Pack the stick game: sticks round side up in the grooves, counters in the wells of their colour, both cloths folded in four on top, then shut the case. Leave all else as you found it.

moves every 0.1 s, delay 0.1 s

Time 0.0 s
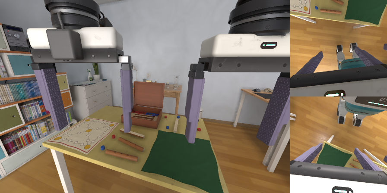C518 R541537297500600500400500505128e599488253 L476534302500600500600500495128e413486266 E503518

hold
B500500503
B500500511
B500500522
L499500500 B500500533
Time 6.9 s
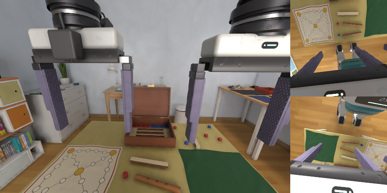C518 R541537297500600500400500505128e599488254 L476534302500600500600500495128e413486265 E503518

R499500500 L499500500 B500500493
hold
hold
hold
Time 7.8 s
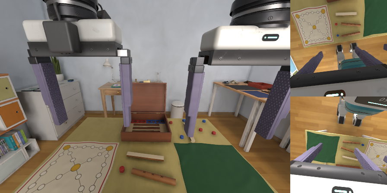C522 R540536297500600500400500504128e599486254 L475533302500600500600500496128e413485265 E502521

E491585
E493564
hold
hold
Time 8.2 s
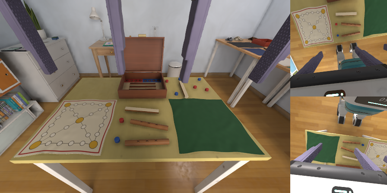C541 R538529300500600500400500500128e598480259 L473526303500600500600500500128e412479263 E500540

hold
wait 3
R500500500500500500460 L500500500500500500460
R500501500500501500460 L501502501500501500460
R500503501500503500460 L501504502500503500460
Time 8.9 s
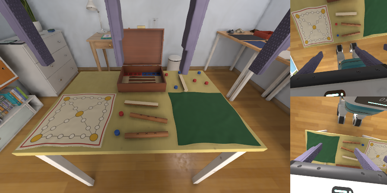C542 R538529300500600500400500500128e598480259 L473526303500600500600500500128e412478263 E500542

R500505502500505500500 L502507504500506500460
R500507502500507500460 L503511505500509500460
R499510502500509500460 L505515507500511500460
R499512503500511500465 L506517509500513500460
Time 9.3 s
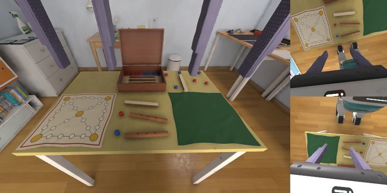C542 R538531301500600500400500507080e598480259 L473529304500600500600500491088e412480266 E500542

R500514504500513500500 L507520509500515500460
R500515504500514500500 L507521510500516500500
R499515503500514500500 L507521511500517500500e503508512
R499514504500513500500e503505506 L507521511500517500500e503508511
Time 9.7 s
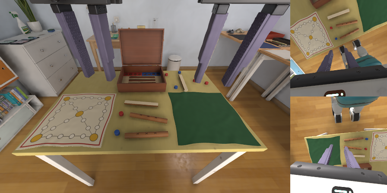C542 R537537302500600500403500526045e598480260 L476537308500600500595500470045e412484272 E500542

R499514504500513500500 L507521510500516500500e503509512
R500515504500514501500 L507521510500516500500
R499515503500514500500 L507521511501516500500
R499514504500514500500e501504505 L507521510500516500500
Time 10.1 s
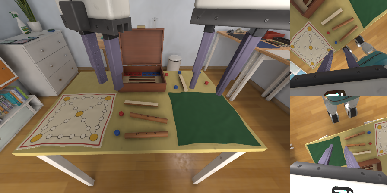C542 R537543304500600500411500546045e599481262 L479547313500600499585500447045e414488277 E500542

R499514504500514500500e503507508 L507521510500517499500
R500514504500514500500e503505506 L507521511500517499500
R499514504500514500500 L507521511501516500500
R499515504501513500500 L507521511501516500500
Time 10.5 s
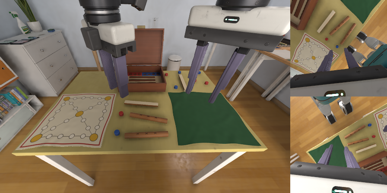C542 R537550306500600500423500564045e599483264 L482556318500600499568500427045e416493283 E500542

R500515504501513500500 L507521510500516500500
R500514504500514500500 L507521510500516500500
R499515504500514500500 L507522511500517500500e507511509
R499515503500514500500e502507508 L507521511500517500500
